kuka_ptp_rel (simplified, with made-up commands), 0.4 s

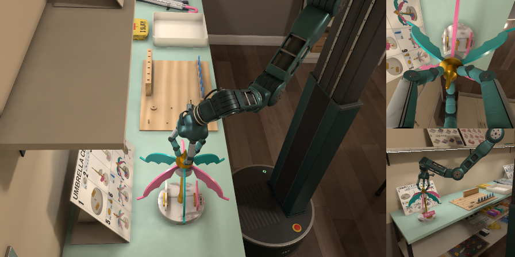R joints -29 40 79 -37 -93 -114, 601 217 282, 17 11 -98, -72 69 -5, 30, tips 0 -24 152, 20 12 152, -20 11 152. Torso joints 833. Base. Camera 881 903 1183, -27 -63 -72, -94 32 7

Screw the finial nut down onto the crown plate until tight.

PTP_REL {A1 8.02, A2 -2.52, A3 5.08, A4 30.41, A5 12.14, A6 -39.63}
GRIP(32.5)
SET_index({index_x 0.0, index_y 1.2, index_z -0.3})
